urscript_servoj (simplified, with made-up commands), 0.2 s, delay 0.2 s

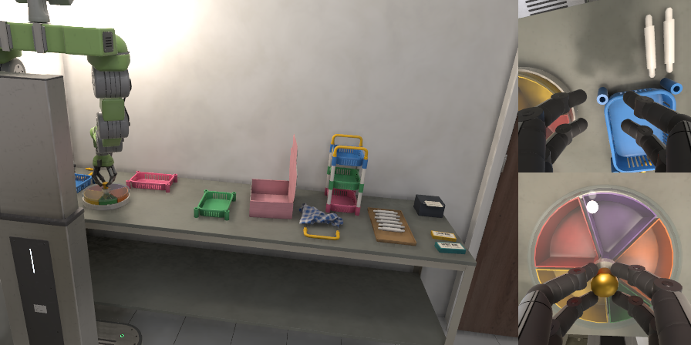R joints -34 14 28 45 146 106 -94, 487 72 860, 1 0 -100, 7 -100 0, 13, tips 19 -14 147, 18 15 147, -18 16 146, -18 -16 146. L joints 10 -20 52 68 43 -123 -70, 445 261 904, 0 0 -100, 22 97 0, 39, tips 18 28 147, 18 -28 147, -18 -28 147, -18 28 147. Torso joints 837. Base. Camera -1231 -851 1635, 93 9 -35, 12 -99 5
right: servoj([-0.5892, 0.2495, 0.4913, 0.7913, 2.5492, 1.8507, -1.6407])
right: rq_move(229)
right: set_thumb([0.019, -0.014, 0.147])
right: set_index([0.018, 0.015, 0.147])
right: set_middle([-0.018, 0.016, 0.146])
right: set_ring([-0.018, -0.016, 0.146])
left: servoj([0.1714, -0.3516, 0.8993, 1.1935, 0.7491, -2.1546, -1.2178])
left: rq_move(175)
left: set_thumb([0.018, 0.028, 0.147])
left: set_index([0.018, -0.028, 0.147])
left: set_middle([-0.018, -0.028, 0.147])
left: set_ring([-0.018, 0.028, 0.147])
set_torso([0.837])
set_base([0.000, 0.000, 0.0000])

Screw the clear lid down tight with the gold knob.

right: rq_move(255)
right: set_thumb([0.019, -0.006, 0.145])
right: set_index([0.018, 0.006, 0.144])
right: set_middle([-0.018, 0.008, 0.144])
right: set_ring([-0.018, -0.007, 0.144])
left: set_thumb([0.018, 0.027, 0.147])
left: set_middle([-0.018, -0.027, 0.147])
left: set_ring([-0.018, 0.027, 0.147])
set_base([0.000, 0.000, 0.0002])
